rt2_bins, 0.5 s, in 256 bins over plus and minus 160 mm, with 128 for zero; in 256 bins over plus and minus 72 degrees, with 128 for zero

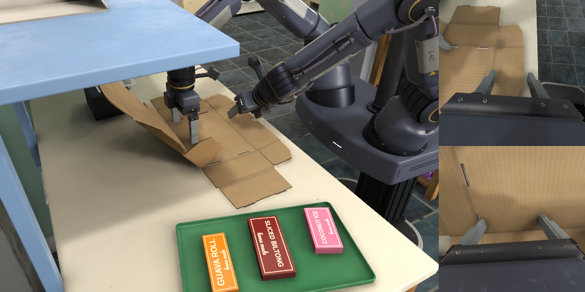R 591 -83 15, 1 0 -100, -8 100 0, 110. L 418 -80 27, 11 -70 -71, -99 -8 -7, 63. Base. Camera 830 719 542, -32 -75 -58, -92 40 -1

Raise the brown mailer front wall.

0 128 128 127 128 128 128 0 143 129 140 128 128 128 108 128 128 128
